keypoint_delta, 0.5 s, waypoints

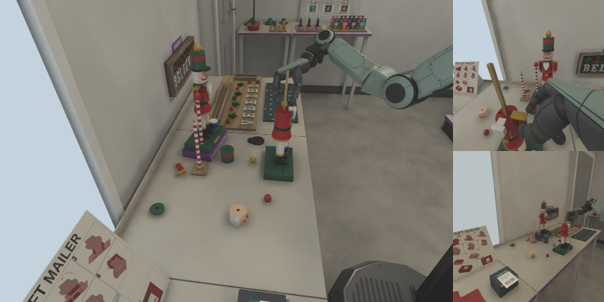R 194 480 923, -15 76 -63, -98 -2 21, 15, tips 20 32 149, 20 81 150, 8 51 88, -13 48 80. Base. Camera 739, -2 61 80, 100 3 0

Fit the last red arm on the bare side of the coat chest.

R503496515505500499497500501t500500500i500500500m500501502r500500500 B500500500
